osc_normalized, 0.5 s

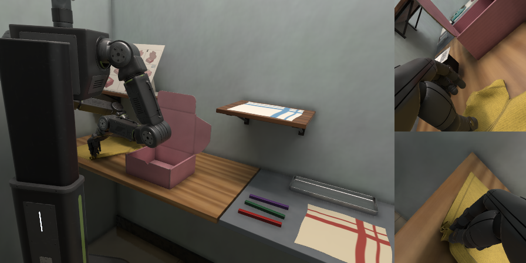R 241 15 32, 0 0 -100, 40 91 0, 0, tips 13 34 105, 18 44 106, 3 41 106, -11 38 102, -23 40 92. L 425 -119 60, -11 -26 -96, 36 89 -29, 43, tips 11 -12 105, 20 -67 105, 3 -67 105, -11 -67 102, -23 -69 92. Base. Camera -842 -570 528, 95 8 -29, 10 -99 7

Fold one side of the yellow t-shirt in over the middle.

[0.000, 0.000, 0.000, 0.000, 0.000, 0.000, 1.00, 0.000, 0.000, 0.000, 0.000, 0.000, 0.000, 0.000, 0.000, 0.000, 0.000, 0.000, 0.000, 0.000, 0.000, 0.000, -0.080, -0.152, -0.103, 0.185, -0.070, 0.003, -0.07, 0.000, 0.000, 0.000, -0.009, 0.000, 0.006, 0.007, 0.010, 0.007, 0.000, 0.000, 0.000, 0.000, 0.000, 0.000, 0.000, 0.000, 0.000]
